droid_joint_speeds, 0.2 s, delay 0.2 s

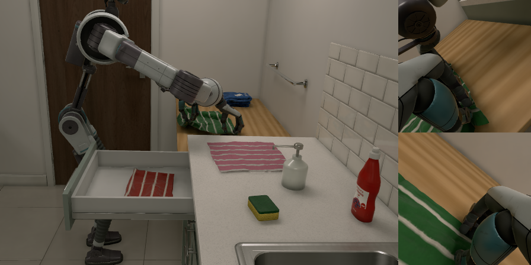R joints 84 45 -91 103 30 -63 78, 727 -150 820, 1 0 -100, 100 -5 1, 32, tips 21 32 152, 30 83 154, 6 85 154. L joints 73 30 -88 128 18 -81 70, 492 -95 877, 6 -3 -100, -89 44 -7, 0, tips 22 -50 151, 29 -68 154, 6 -68 153. Torso joints 508. Base. Camera 31 -2035 1503, 25 91 -33, 97 -25 5

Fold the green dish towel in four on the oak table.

[0.00, 0.00, 0.00, 0.00, 0.00, 0.00, 0.00, 0.88, 0.003, 0.008, -0.003, 0.000, -0.007, -0.004, 0.000, -0.012, 0.001, 0.00, 0.00, 0.00, 0.00, 0.00, 0.00, 0.00, 1.00, 0.000, 0.000, 0.000, 0.000, 0.000, 0.000, 0.000, 0.000, 0.000, 0.000, 0.000, 0.000, 0.00]
